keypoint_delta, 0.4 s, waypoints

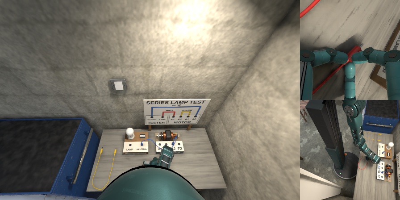R -20 948 211, -59 79 15, -17 -31 94, 8, tips 0 -13 137, 11 6 137, -10 6 137. Base. Camera 955, 0 74 67, 100 0 0

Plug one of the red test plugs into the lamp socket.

R498499499498497506501502492t500504497i494497496m504498496 B500500500
